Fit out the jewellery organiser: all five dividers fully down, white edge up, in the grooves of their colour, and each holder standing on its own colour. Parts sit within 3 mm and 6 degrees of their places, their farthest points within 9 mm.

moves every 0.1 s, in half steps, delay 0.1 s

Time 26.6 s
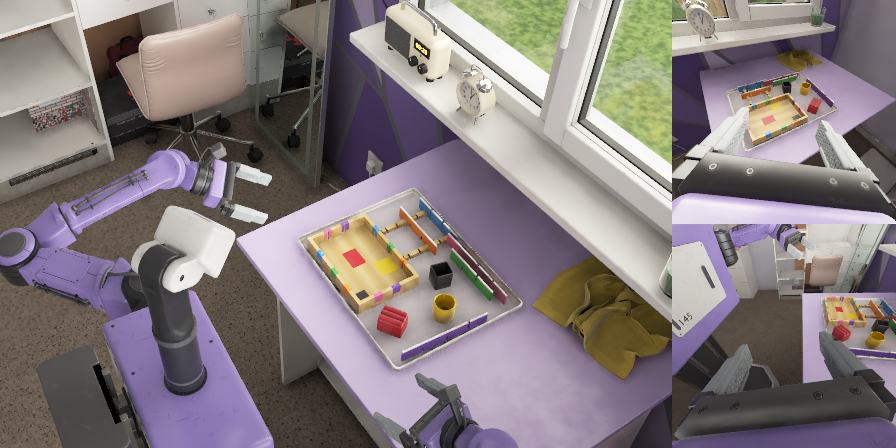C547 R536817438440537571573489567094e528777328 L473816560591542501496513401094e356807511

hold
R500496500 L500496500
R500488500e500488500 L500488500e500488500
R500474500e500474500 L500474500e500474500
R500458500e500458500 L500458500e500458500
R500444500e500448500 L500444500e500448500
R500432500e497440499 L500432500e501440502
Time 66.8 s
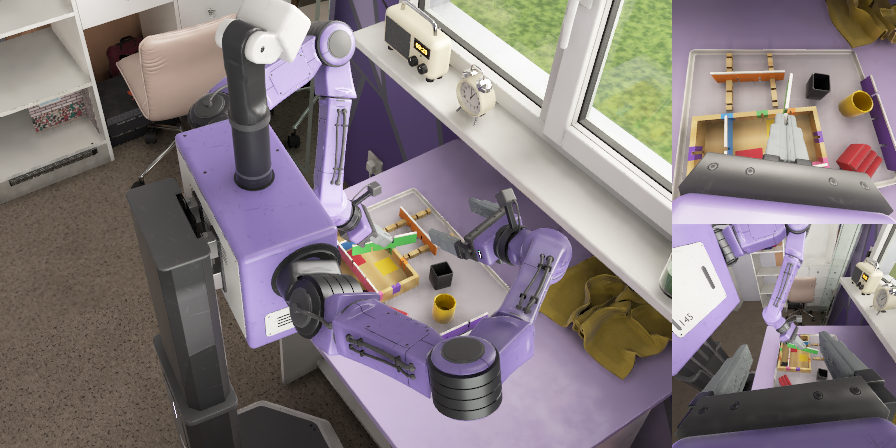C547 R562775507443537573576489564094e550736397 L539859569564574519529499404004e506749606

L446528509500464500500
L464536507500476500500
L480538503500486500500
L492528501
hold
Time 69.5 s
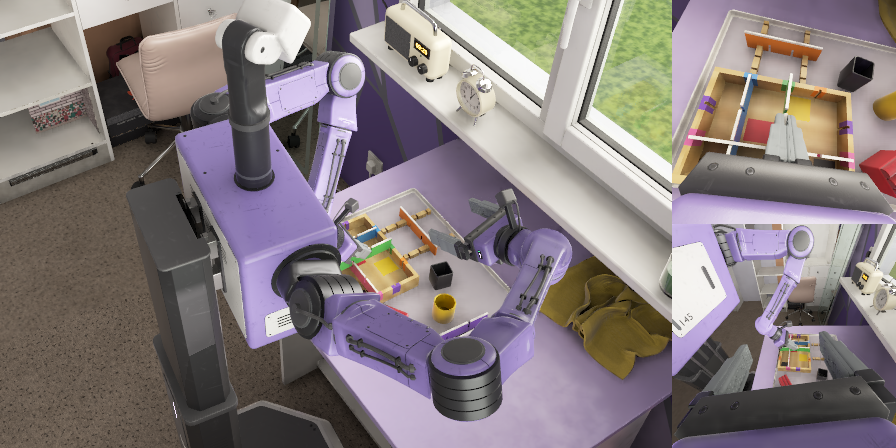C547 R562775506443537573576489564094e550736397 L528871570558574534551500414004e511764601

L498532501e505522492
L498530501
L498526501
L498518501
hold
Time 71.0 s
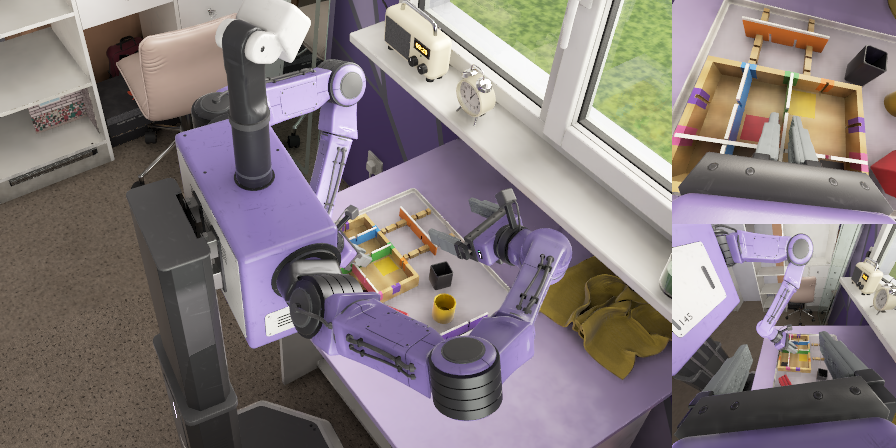C547 R562775507443537573576489564094e550735397 L528877570558574534551500414018e511769600

L500484500
L502468499
L504440494
L513420483
L532426454e511446483
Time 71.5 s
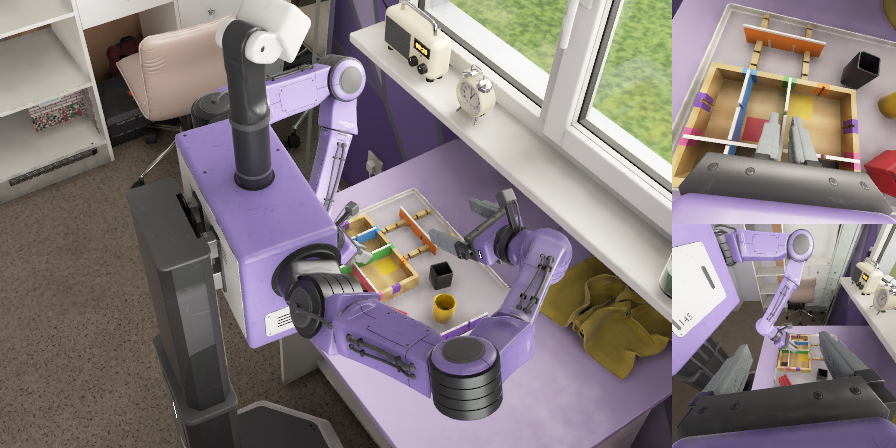C547 R562775507443537573576489564094e550735397 L528872570558574534551500414018e511765601

L553446425500502500500
L570470402
L579486390500504500500
L579494386
L579498386
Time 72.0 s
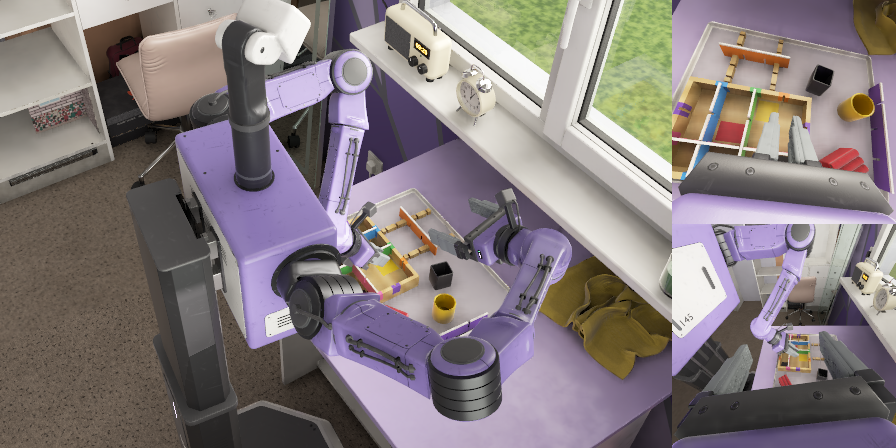C547 R562775507443537573576489564094e550736397 L539862556558574533550500413018e515759594

L579498384500502500500
L581500383e530528414
L581500383500504500500
L579502386
L575510391497504499500
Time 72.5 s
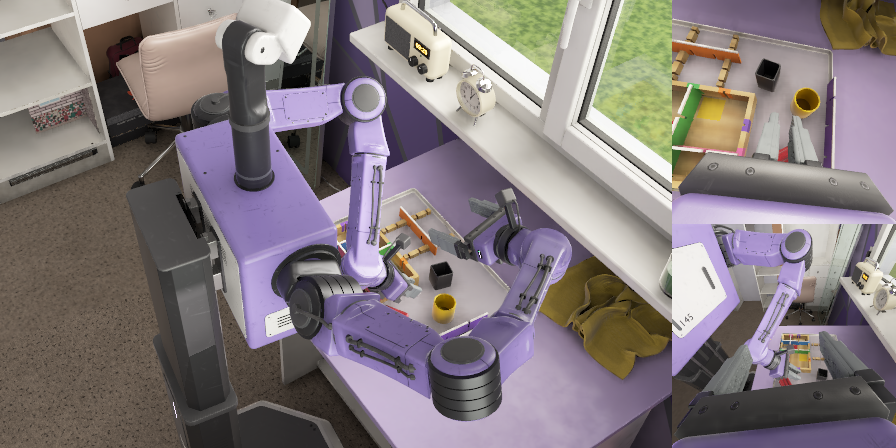C547 R562775507443537573576489564094e550736397 L555862533558574533549501413018e522766578

L567518403e505552428
L549530431e497560452
L531534457e493554470
L515528482e493538488
hold
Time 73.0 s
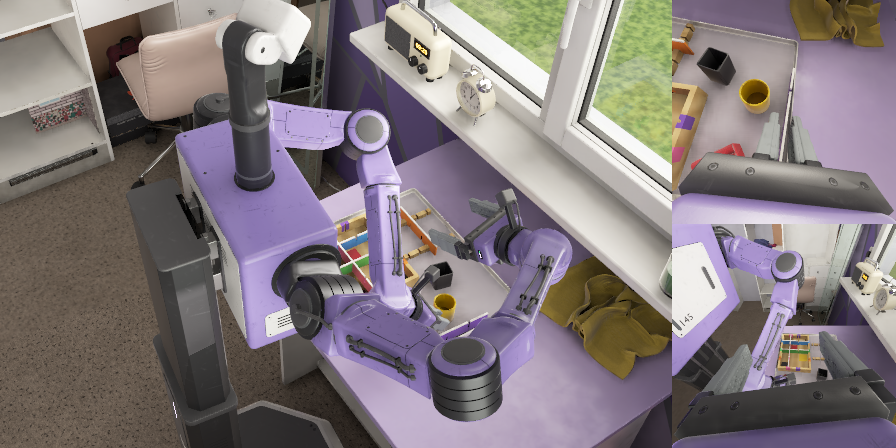C547 R562775506443537573576489564094e550736397 L568865515559574532547500412018e523776565

hold
hold
hold
L498514501e495518504
L498526501e490536508
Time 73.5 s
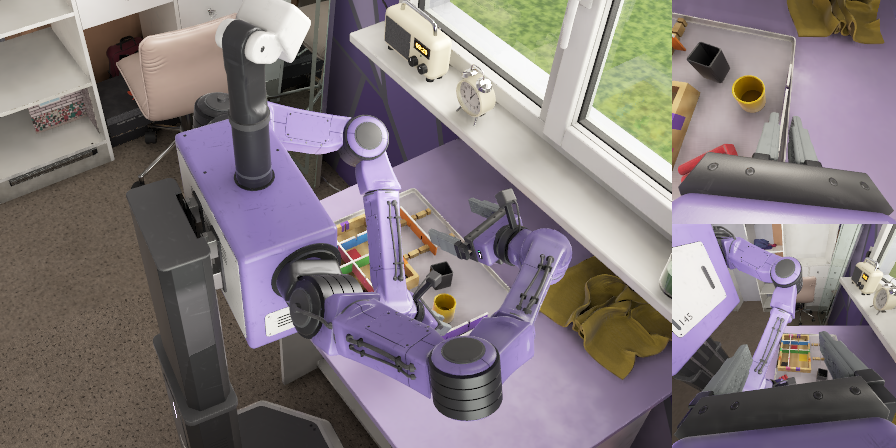C547 R562775507443537573576489564094e550735397 L568867514559574531547500412018e523778564

L499540503
L501544502
L500544500
L499538498
L500526500
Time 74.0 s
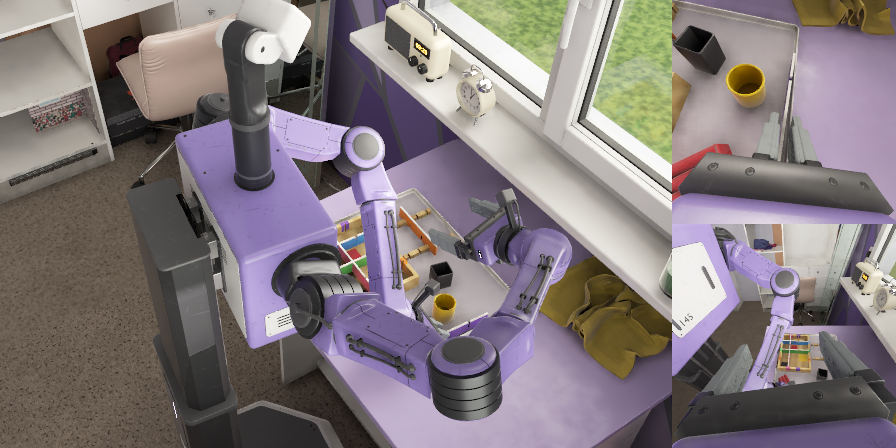C547 R562775507443537573576489564094e550736397 L568875514559574531547500412018e521785564

hold
hold
hold
L498500501500500500483
hold
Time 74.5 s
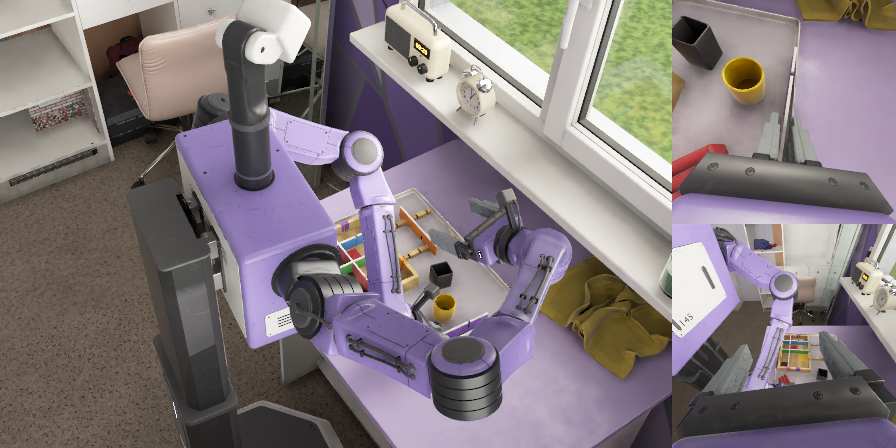C547 R562775507443537573576489564094e550736397 L569878514559574531547500412018e520788563

hold
L500500500
L500498500
L500486500
L500470500
L500442500
L498418505500504500500
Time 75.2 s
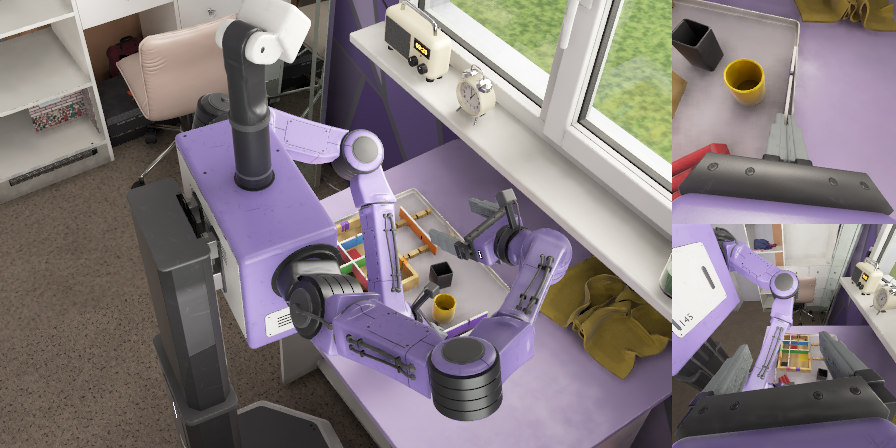C547 R562775507443537573576489564094e550736397 L568876514559574531547500412004e521786564

L490412521500514500500
L481420537502526499500
L472442553502536499500
L467464561502542499500
L462482565500546500500
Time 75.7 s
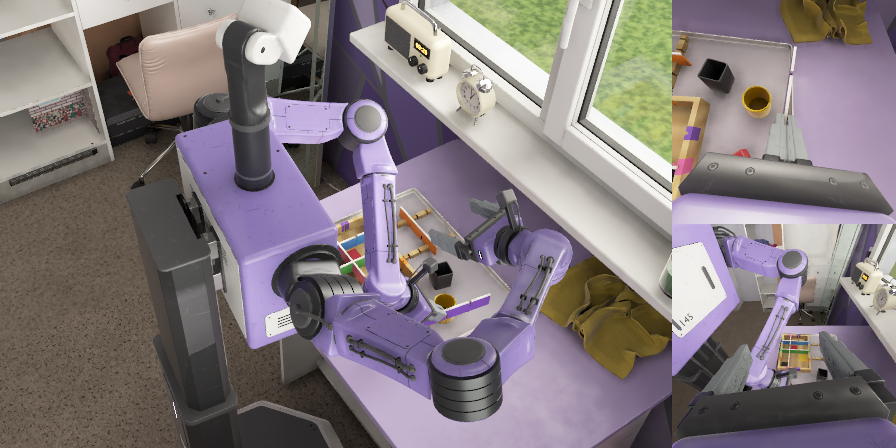C547 R562775506443537573576489564094e550736397 L566861519563574524536500407004e522774575

L460494566500546500500
L460498566500546500500
L460500566501546502500
L460500566501548502500
L458500565501548502500
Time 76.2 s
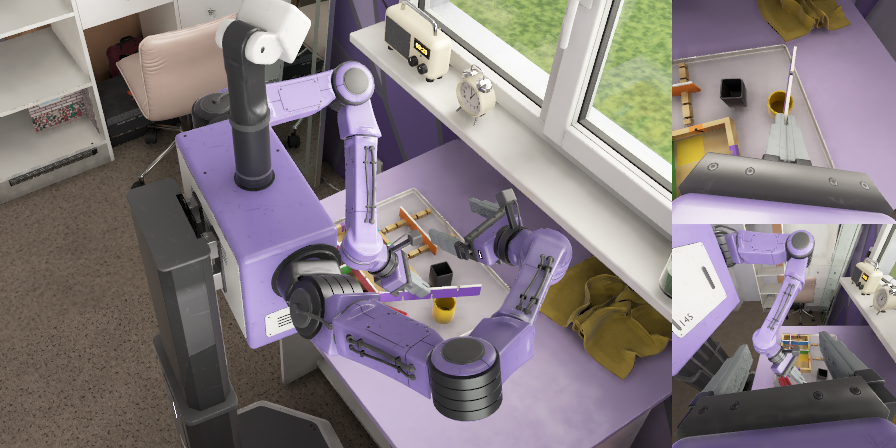C547 R562775507443537573576489564094e550736397 L559858532567574503505500400004e515766596

L458500565500548500500
L456500565500546500500
L456500565500546500500
L456500565500546500500
L456500565498548501500
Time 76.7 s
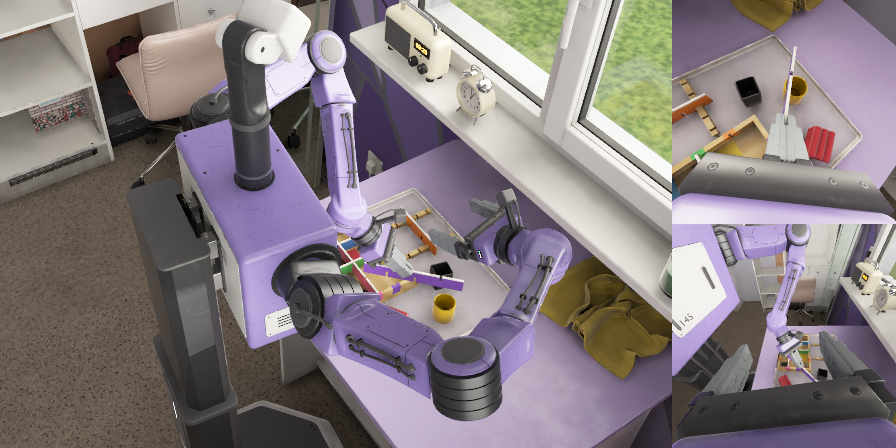C547 R562775507443537573576489564094e550736397 L550858545564574481472501404004e499759614

L456500565500548500500
L454500566500548500500
L454500566500548500500
L454502566501548502500
L454502566501548502500
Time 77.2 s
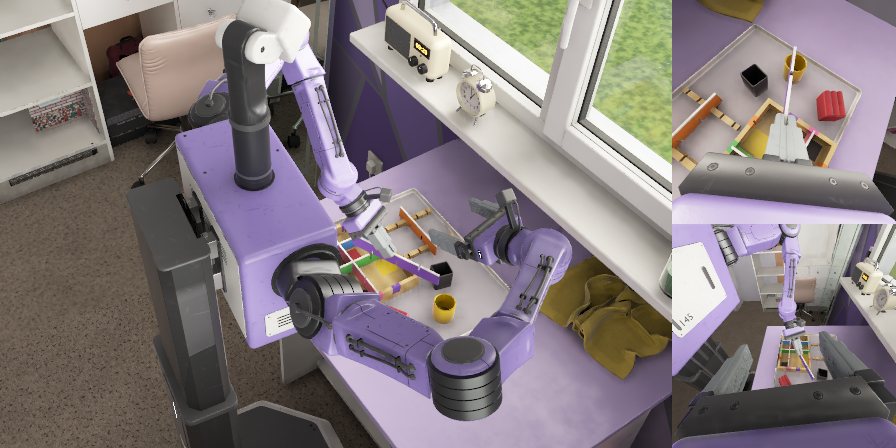C547 R562775507443537573576489564094e550736397 L541858559555574461442501419004e479755626

L454506566501546502500
L454510566498546501500
L459520558498540501500
L467530548500532500500
L479536531501522502500e481536505
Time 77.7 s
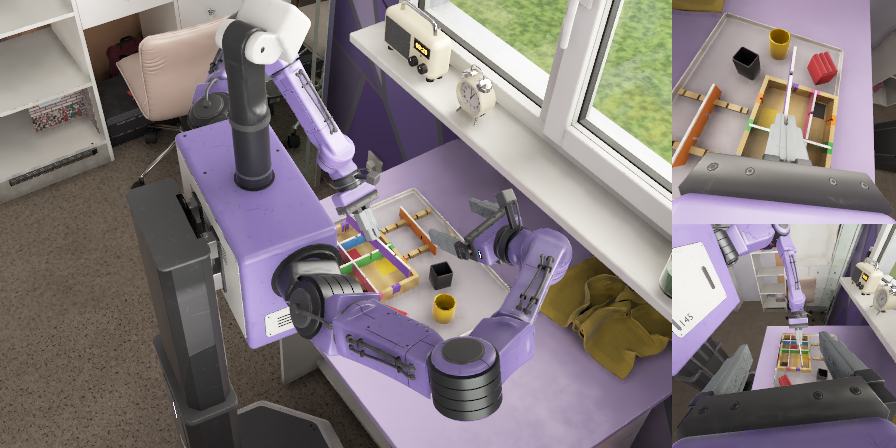C547 R562775507443537573576489564094e550736397 L532860572540574446419500441004e463756630

L489536517e492534503
L496526506e501524502
Le502512499
hold
hold
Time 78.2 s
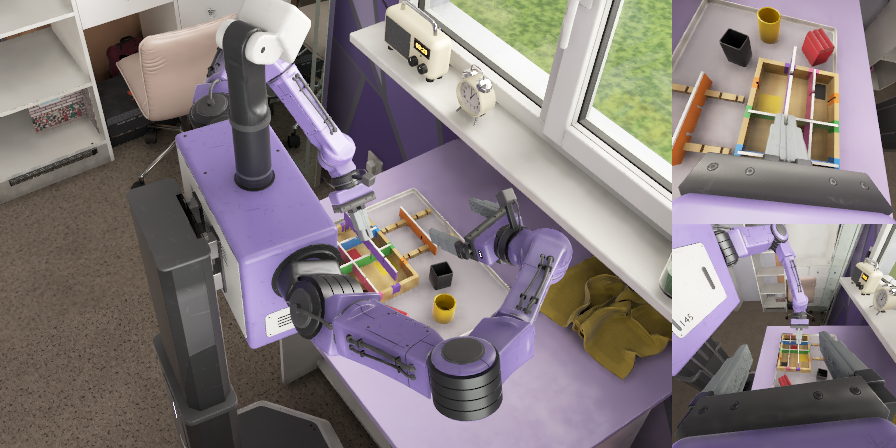C547 R562775507443537573576489564094e550735397 L529866576534574442414500449004e461761631

L500500500
hold
L500502500502500499500
L500504500505500502500
L500506500
L500508500
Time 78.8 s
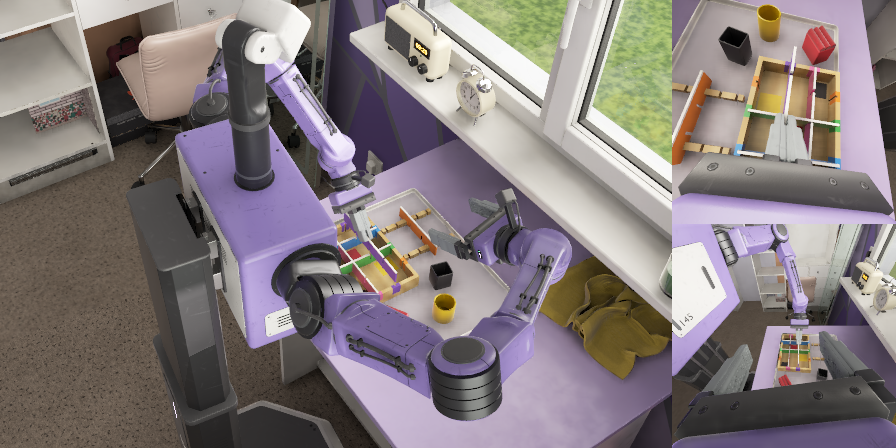C547 R562775507443537573576489564094e550736397 L529866576533575443414500449004e462761631

L500512500503500501500
L500512500
L500512500
L501510497
L501510497
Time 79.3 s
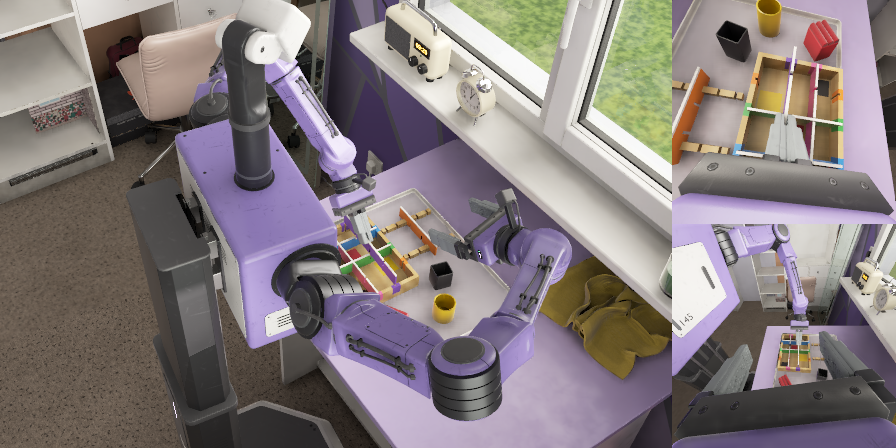C547 R562775507443537573576489564094e550736397 L529868576533576444414500449004e464761630

L501510497
L502512499497500499500
L500512500495500498500
L499510503
L499506503497500497500
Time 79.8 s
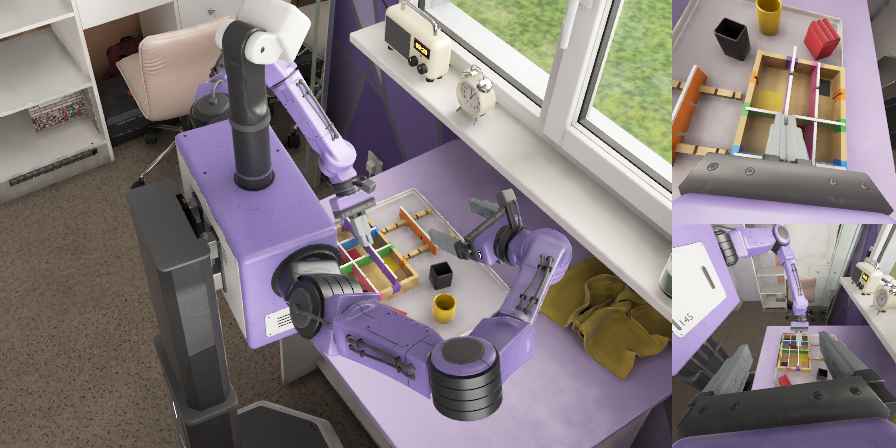C547 R562775507443537573576489564094e550736397 L529870576533575443414500450004e464764630

L500504500
hold
hold
hold
L500510500
L500518500
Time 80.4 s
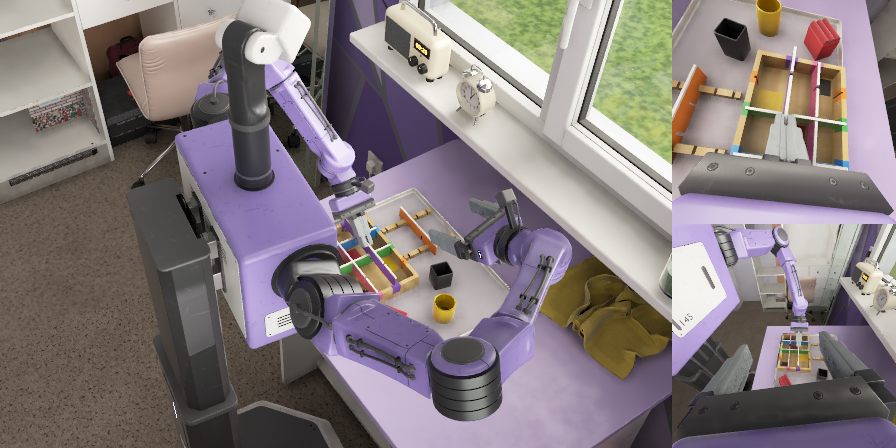C547 R562775507443537573576489564094e550736397 L529871576534574442414500450004e462765631

L500526500
L500530500
L500528500
L500524500
L500516500
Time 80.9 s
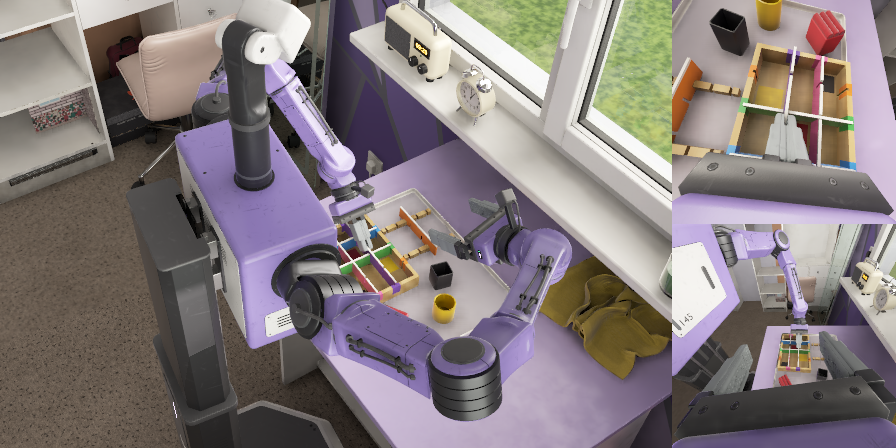C547 R562775507443537573576489564094e550736397 L529875576534574442414500450004e463769630

hold
L500504500
L500502500
hold
hold
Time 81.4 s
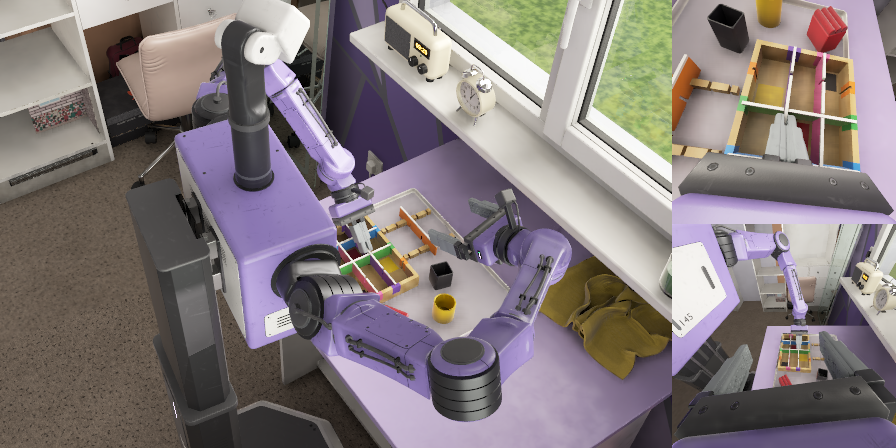C547 R562775506443537573576489564094e550736397 L529876576534574442414500450004e464770630

hold
L500502500500500500514
hold
hold
hold
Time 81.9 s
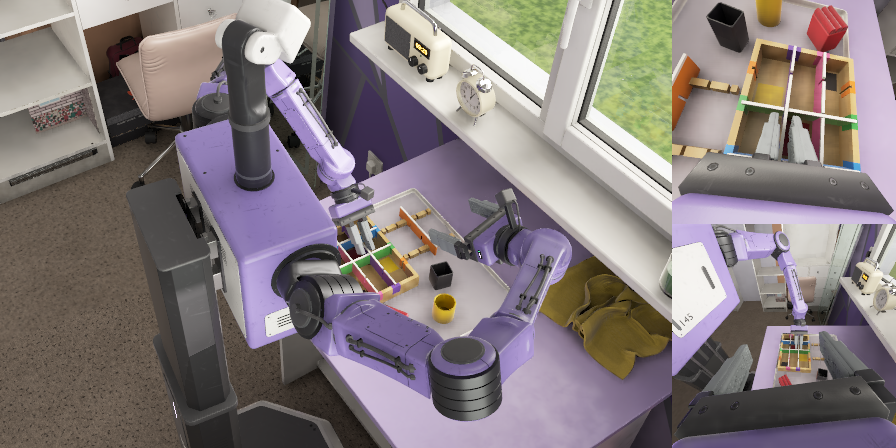C547 R562775507443537573576489564094e550736397 L529877576534574442414500450018e464770630

L500496500
L500486500
L500472500
L503446501
L508428505503500501500
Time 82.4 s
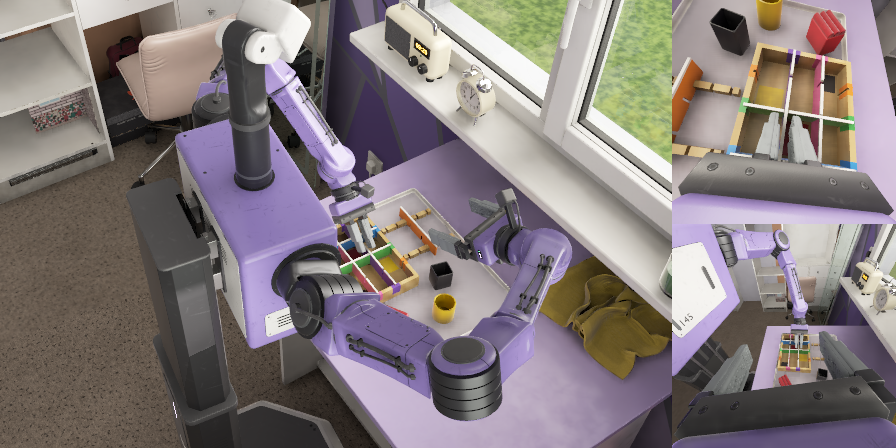C547 R562775507443537573576489564094e550736397 L529874576534574442414500449018e463768630

L533426520506500504500
L560442536509500507500
L584466550514500508500
L599484562516500509500
L607496565516500509500e588488472
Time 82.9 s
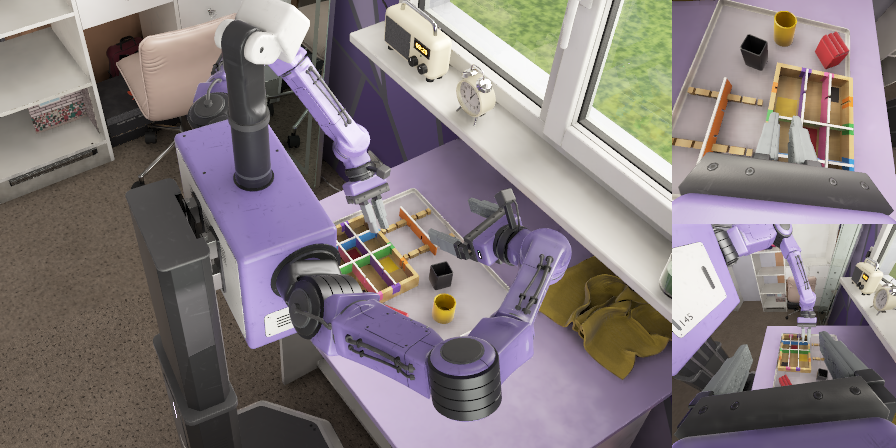C547 R562775507443537573576489564094e550736397 L539862582532578446414500449018e468756629

L607502565517500511500e586500468
L600512557516500509500e583510465
L586522549514500508500
L562530535510500505500
L538532522
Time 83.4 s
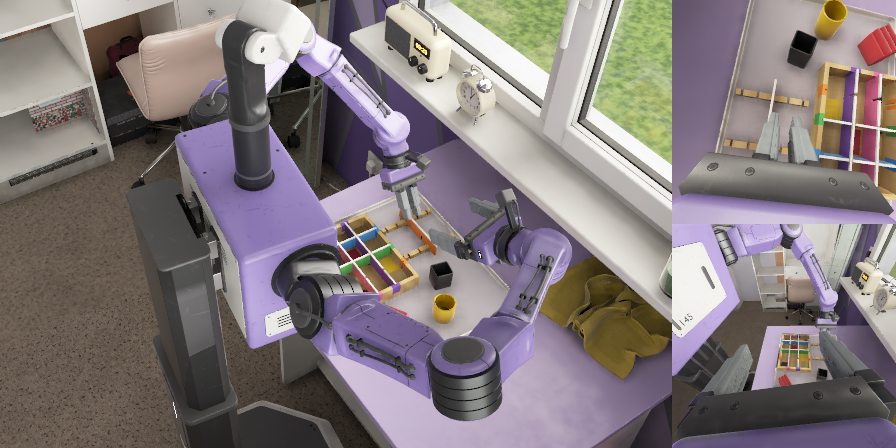C547 R562775507443537573576489564094e550736397 L559864594526585455414499450018e485756623

L515524512
L504514505
hold
hold
hold
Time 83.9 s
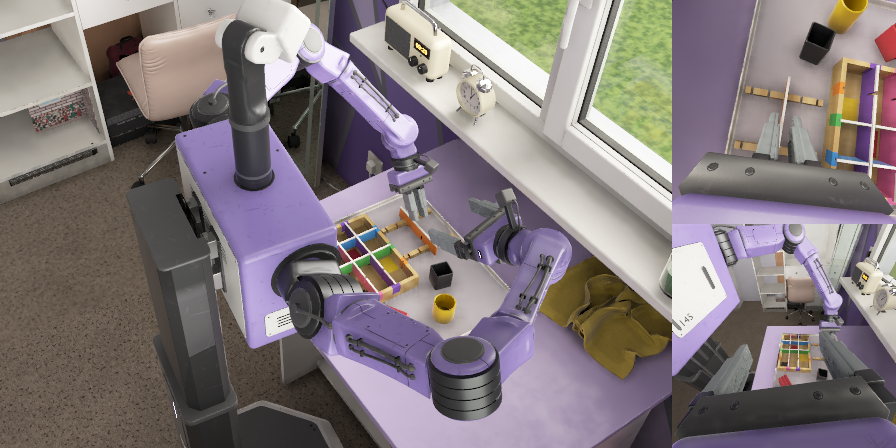C547 R562775507443537573576489564094e550736397 L562868596525586456414500450018e490760621

L500512500
L500524500
L500538500
L501544502
L500546500
L500538500
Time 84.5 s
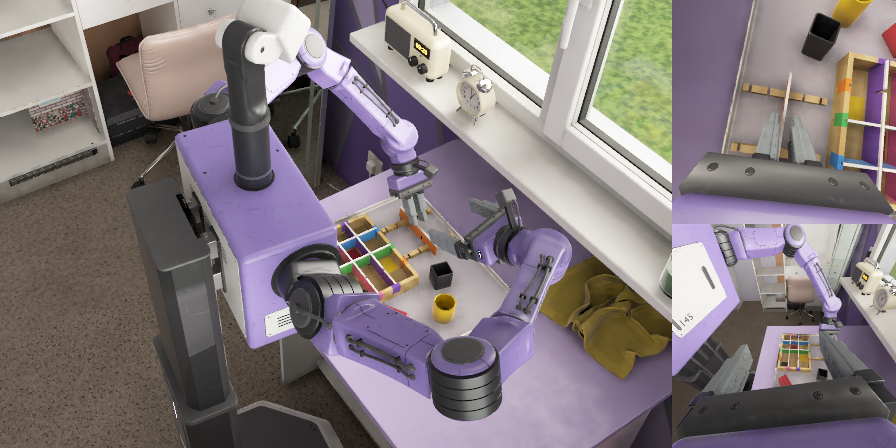C547 R562775507443537573576489564094e550736397 L562873596525586456414500450018e491764620

L500526500
hold
hold
hold
hold
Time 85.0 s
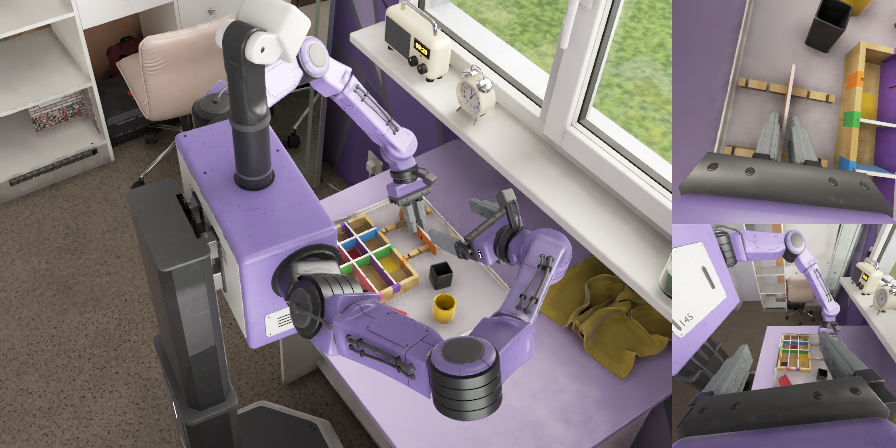C547 R562775507443537573576489564094e550736397 L562878596525586456414500450018e492768619

L500500500500500500483
hold
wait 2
L500492500
L500478500
L500454500502498499500
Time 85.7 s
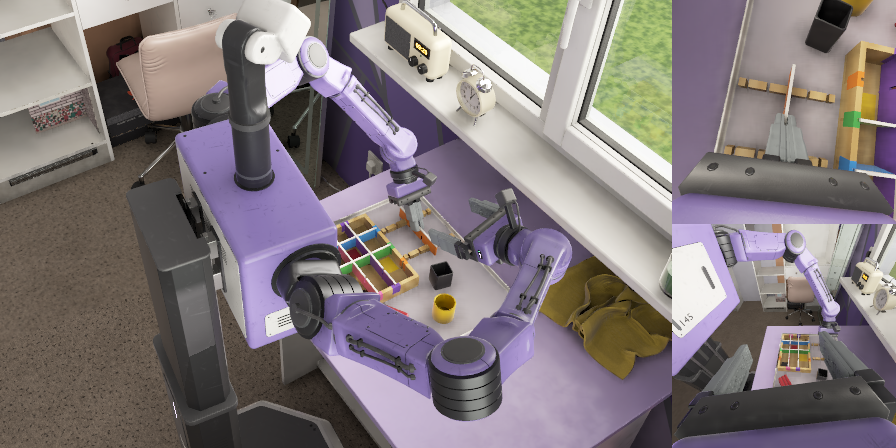C547 R562775507443537573576489564094e550736397 L562878596525586456414500450004e492768619

L499426498
L495412491500492500500e477424513
L487412481498480501500e472416510
L480432469498468501500e476420505
L477454461500460500500e486428497
